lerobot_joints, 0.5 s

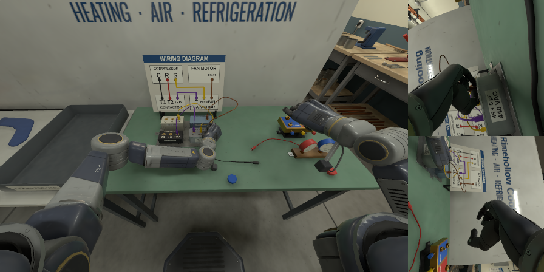R joints 97 65 -70 122 73 -47 -46, 482 -343 247, 74 -29 -60, 55 77 31, 15, tips 17 26 106, 17 68 108, 7 44 74, -10 40 66, -22 39 59. L joints 9 70 -108 83 -12 -67 38, 606 -31 63, 82 41 -40, -50 85 -16, 0, tips 12 -37 105, 18 -57 109, 6 -44 63, -10 -43 56, -22 -42 51. Torso joints 530. Base. Camera 108 -3 570, 67 -2 -74, -2 -100 0
{"right_j1.pos": 96.6, "right_j2.pos": 64.9, "right_j3.pos": -69.7, "right_j4.pos": 122.1, "right_j5.pos": 72.8, "right_j6.pos": -46.8, "right_j7.pos": -46.2, "right_grip.pos": 16, "right_thumb_x.pos": 17.5, "right_thumb_y.pos": 25.6, "right_thumb_z.pos": 106.2, "right_index_x.pos": 17.1, "right_index_y.pos": 68.2, "right_index_z.pos": 107.7, "right_middle_x.pos": 6.5, "right_middle_y.pos": 44.0, "right_middle_z.pos": 74.0, "right_ring_x.pos": -10.0, "right_ring_y.pos": 40.2, "right_ring_z.pos": 66.1, "right_little_x.pos": -21.6, "right_little_y.pos": 38.7, "right_little_z.pos": 59.3, "left_j1.pos": 8.8, "left_j2.pos": 70.1, "left_j3.pos": -107.9, "left_j4.pos": 83.3, "left_j5.pos": -12.3, "left_j6.pos": -67.0, "left_j7.pos": 37.7, "left_grip.pos": 0, "left_thumb_x.pos": 12.4, "left_thumb_y.pos": -37.2, "left_thumb_z.pos": 105.1, "left_index_x.pos": 18.3, "left_index_y.pos": -56.9, "left_index_z.pos": 109.2, "left_middle_x.pos": 6.2, "left_middle_y.pos": -44.5, "left_middle_z.pos": 63.2, "left_ring_x.pos": -10.1, "left_ring_y.pos": -42.8, "left_ring_z.pos": 55.9, "left_little_x.pos": -22.3, "left_little_y.pos": -42.0, "left_little_z.pos": 51.0, "t1.pos": 530.3, "forward.pos": 0.0, "left.pos": 0.0, "turn_left.pos": 0.0}

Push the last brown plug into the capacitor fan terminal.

{"right_j1.pos": 96.6, "right_j2.pos": 65.0, "right_j3.pos": -69.5, "right_j4.pos": 122.0, "right_j5.pos": 73.0, "right_j6.pos": -46.9, "right_j7.pos": -46.2, "right_grip.pos": 16, "right_thumb_x.pos": 17.4, "right_thumb_y.pos": 25.5, "right_thumb_z.pos": 106.2, "right_index_x.pos": 17.1, "right_index_y.pos": 68.1, "right_index_z.pos": 107.7, "right_middle_x.pos": 6.5, "right_middle_y.pos": 43.5, "right_middle_z.pos": 73.3, "right_ring_x.pos": -10.1, "right_ring_y.pos": 39.9, "right_ring_z.pos": 66.4, "right_little_x.pos": -21.4, "right_little_y.pos": 38.7, "right_little_z.pos": 59.4, "left_j1.pos": 8.3, "left_j2.pos": 71.4, "left_j3.pos": -107.0, "left_j4.pos": 83.7, "left_j5.pos": -8.2, "left_j6.pos": -66.7, "left_j7.pos": 34.4, "left_grip.pos": 0, "left_thumb_x.pos": 21.9, "left_thumb_y.pos": -63.9, "left_thumb_z.pos": 84.2, "left_index_x.pos": 25.6, "left_index_y.pos": -27.2, "left_index_z.pos": 84.1, "left_middle_x.pos": 6.1, "left_middle_y.pos": -44.5, "left_middle_z.pos": 63.1, "left_ring_x.pos": -10.1, "left_ring_y.pos": -42.9, "left_ring_z.pos": 55.7, "left_little_x.pos": -21.3, "left_little_y.pos": -41.3, "left_little_z.pos": 51.8, "t1.pos": 529.5, "forward.pos": 0.0, "left.pos": -0.1, "turn_left.pos": 0.0}
